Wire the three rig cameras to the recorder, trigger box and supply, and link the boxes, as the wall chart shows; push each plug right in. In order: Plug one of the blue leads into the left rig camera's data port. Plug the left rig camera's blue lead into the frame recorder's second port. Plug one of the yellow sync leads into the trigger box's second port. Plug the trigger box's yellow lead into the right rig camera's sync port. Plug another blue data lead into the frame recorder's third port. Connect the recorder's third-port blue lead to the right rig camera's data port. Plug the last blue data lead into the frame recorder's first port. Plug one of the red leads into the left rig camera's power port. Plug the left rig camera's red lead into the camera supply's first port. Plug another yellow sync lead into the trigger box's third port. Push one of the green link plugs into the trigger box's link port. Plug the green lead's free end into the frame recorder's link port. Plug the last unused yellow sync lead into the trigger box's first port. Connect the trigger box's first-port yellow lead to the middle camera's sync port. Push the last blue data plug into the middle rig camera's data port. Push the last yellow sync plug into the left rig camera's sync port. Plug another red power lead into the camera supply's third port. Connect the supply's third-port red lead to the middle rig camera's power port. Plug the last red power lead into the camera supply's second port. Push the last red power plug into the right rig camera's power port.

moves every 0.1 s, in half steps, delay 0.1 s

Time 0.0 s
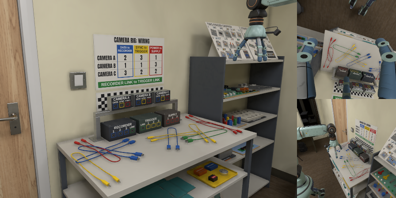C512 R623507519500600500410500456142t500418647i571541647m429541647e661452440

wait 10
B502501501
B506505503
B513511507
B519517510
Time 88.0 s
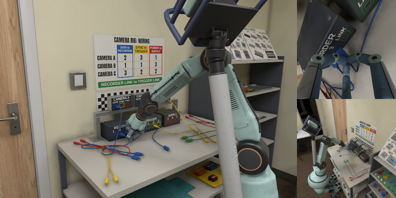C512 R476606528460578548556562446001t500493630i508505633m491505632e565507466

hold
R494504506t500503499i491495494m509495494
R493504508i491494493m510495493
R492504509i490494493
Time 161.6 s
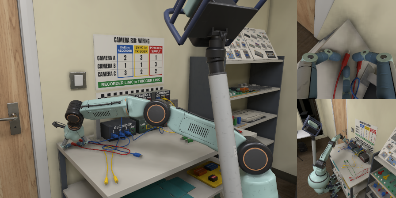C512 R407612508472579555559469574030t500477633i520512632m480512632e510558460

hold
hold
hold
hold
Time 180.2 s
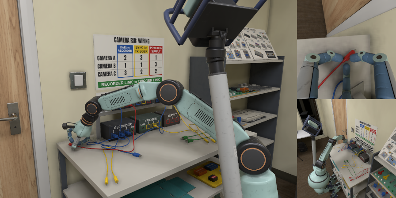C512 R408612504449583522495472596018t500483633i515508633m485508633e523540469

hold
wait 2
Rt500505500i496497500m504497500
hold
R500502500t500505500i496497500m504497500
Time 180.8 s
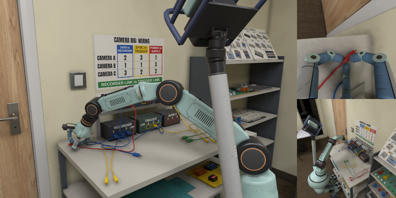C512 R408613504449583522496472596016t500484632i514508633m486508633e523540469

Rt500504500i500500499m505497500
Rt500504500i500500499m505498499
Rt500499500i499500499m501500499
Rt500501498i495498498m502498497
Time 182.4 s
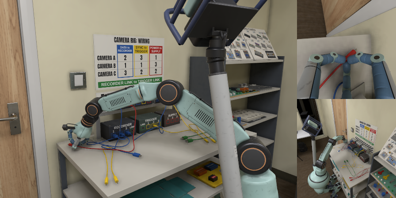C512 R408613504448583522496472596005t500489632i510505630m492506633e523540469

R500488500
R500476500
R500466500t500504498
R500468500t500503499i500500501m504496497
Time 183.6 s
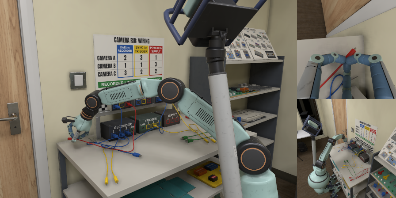C512 R409605504449583522496472596002t500490633i507504630m493506633e525537468

R542468459500504500500
R546464455500504500500
R547464453500506500500
R546464455498506499500i498499499m506495495
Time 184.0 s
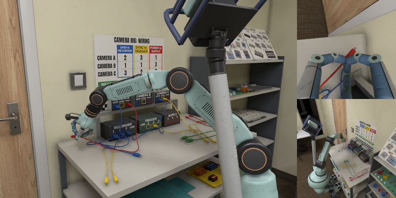C512 R417598495449582524499472596002t500490633i507504630m493506633e533526464

R548464456499506497500t500505497i497499499
R549464454499506497500m507494495
R547464453500506500500m506494495
R546464455500504500500i497498498m507494494
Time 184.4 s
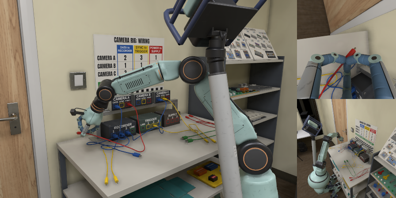C512 R428590485450583526503472596001t500490633i506503630m493506633e544517460

R546464455498504499500i498499499m506494495
R547464453499506497500m506495495
R546464455499506497500m506494495
R538460466i497499498m507494494
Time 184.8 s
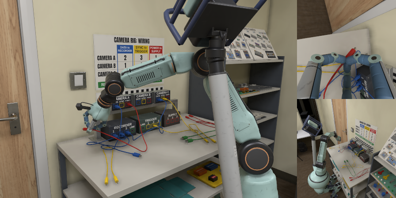C512 R438582475451582528507472596001t500490633i506503630m493506634e554510457

R534456480500504500500i497498498
R546466501500506500500i498499499m506494495
R563480519500506500500t500504498i499499500m505495496
R584494534500506500500
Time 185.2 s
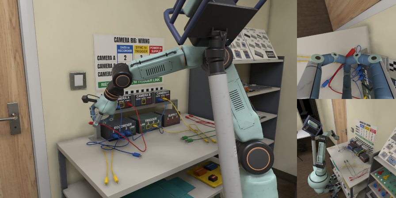C512 R447573471452582530510472595001t500490633i506503630m493506633e564506456

R599506540500508500500t500504497i498499499m506495495
R606512544500510500500t500505497
R605512546503510499500m507494495
R603510549503510499500t500506496i497498498m507494494
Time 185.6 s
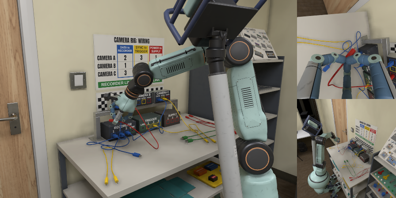C512 R468573479452582532516472595001t500490633i506503630m493506634e583501458

R598508554500510500500i496498498m508493494
R592506564500510500500
R586502572501510498500
R586500576503510499500
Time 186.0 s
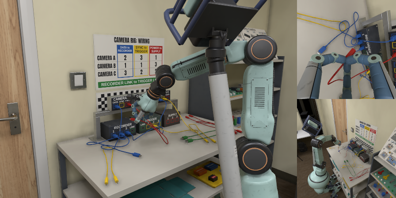C512 R487575489453581536522471593001t500491633i506503630m493506634e601500454

R586500576503510499500
R585500578503512499500
R584502580502512501500
R581504580502510501500
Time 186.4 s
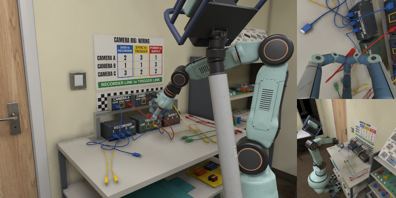C512 R508575508456580540529470591001t500491633i506503631m493506634e610500442

R575508582503510499500
R561520587501510498500
R548534594501510498500
R539544598503510499500
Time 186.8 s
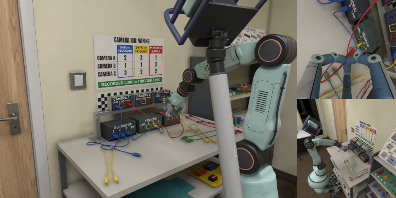C512 R524577526458580544536470588001t500491633i506503631m493506634e602499433

R535550600502510501500
R534552602502510501500
R533550599504510500500
R532552598504510500500
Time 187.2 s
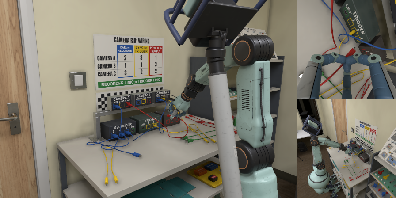C512 R533587547461579547542470586001t500491633i506503631m493506634e588499445

R529550595502510501500
R517546576502508501500
R504538553
R492532535
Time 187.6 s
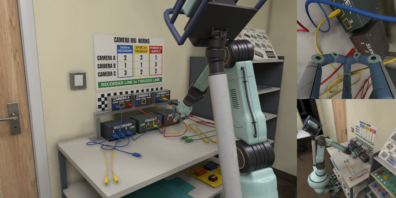C512 R539598567463578550548470582001t500491633i506503631m493506634e581502463

R487526523500502500500i497499498m507494494
R488520514t500505497i498499499m506495495
R491512508
hold
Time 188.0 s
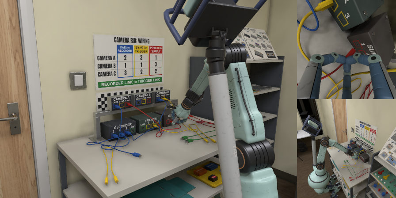C512 R538604573464578551549469582001t500491633i506503631m493506634e579505470

R497502501
hold
hold
hold
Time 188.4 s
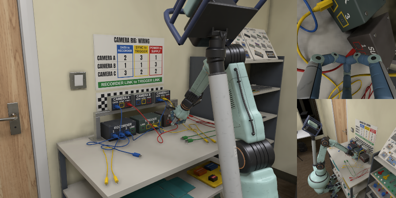C512 R537605573464578551549469582001t500491633i506503631m493506634e578505471

hold
R496502507
R494504515
R495504513
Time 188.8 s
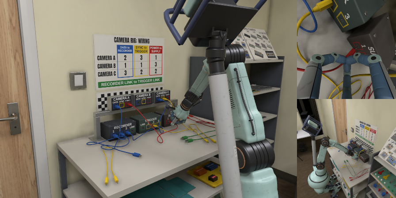C512 R537605573464578551549469581001t500491633i506503631m493506634e578506472

R496502507
R498502503
R500504504
R502506505
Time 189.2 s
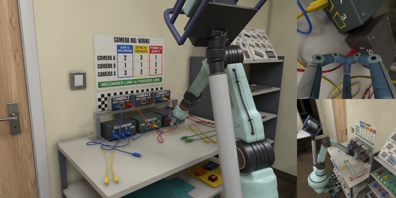C512 R536605576464578551549469582001t500491633i506503631m493506634e577506474

R502504505
R499502506
R497502505
R494500506i497499498m507494494
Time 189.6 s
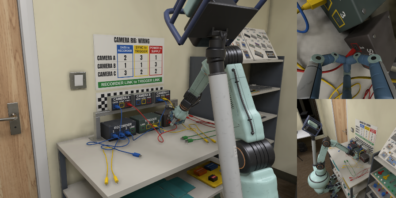C512 R536606577464578551549469582001t500491633i506503631m493506634e577507475

R492500507t500506496m508494494
Ri496498498m508494493
hold
hold
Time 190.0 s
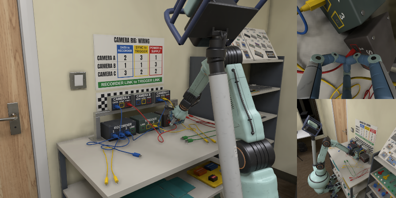C512 R535606577464578551549469582001t500491633i506503630m492506634e577507475

hold
R494500510t500507495i495498497m510493492
R490500513t500508494i494497496m511492491
R487502515t500509494
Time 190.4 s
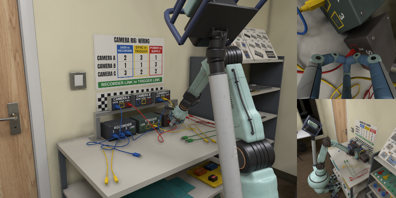C512 R535606577464578551549469582001t500490633i505503630m492506634e577507476

R486502517
R488502516
hold
hold
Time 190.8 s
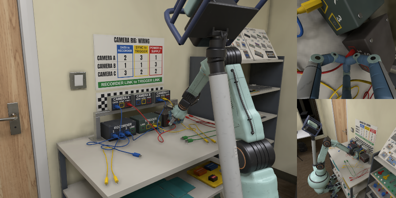C512 R534606578464578551549469582001t500490633i505502630m492505634e576508477

hold
hold
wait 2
R496502507
R499502502
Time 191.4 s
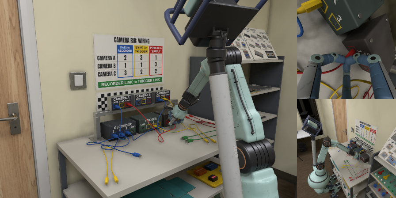C512 R534606578464578551549469582001t500490633i505502630m492505634e576508477

R502502501
R504502498
R504502498t500505496i498499498m507495493
R505502496t500498498i504503501m499499497
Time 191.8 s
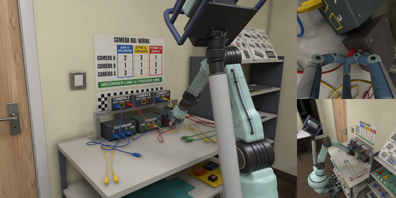C512 R534606578464578551549469582001t500491633i505503630m493506634e577507476

R506498494t500493499i509505502m493502498
R504494493t500492500i508505502m492503499
R504488493
R507482492
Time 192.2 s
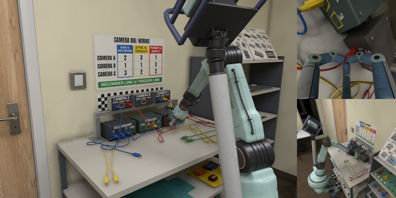C512 R535605577464578551549469581013t500485632i512507632m488507632e577507475

R507474492
R507472492
R505482496t500501500
R501494498
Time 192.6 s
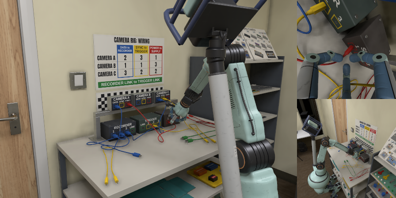C512 R537600575464578551549469581018t500482633i514508632m485509632e578505471

hold
hold
R503490495
R509478489501496498500
